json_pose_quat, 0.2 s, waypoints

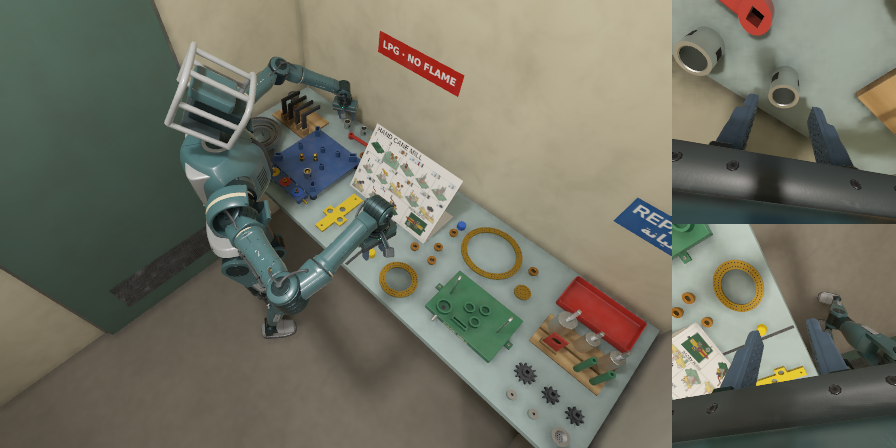R 415 -379 1173, 0 0 -100, -95 -33 0, 46. L 552 514 909, 14 24 -96, -86 51 0, 52. Base. Camera 201 -904 2153, 11 55 -83, 98 -22 -2
{"right": {"position": [0.415, -0.379, 1.173], "rotation": [0.000, -0.815, 0.580, -0.002], "gripper": 0.046}, "left": {"position": [0.552, 0.514, 0.909], "rotation": [0.123, -0.488, 0.861, 0.072], "gripper": 0.052}, "base": [0.000, 0.000, 0.000]}

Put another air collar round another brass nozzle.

{"left": {"position": [0.553, 0.513, 0.891]}}
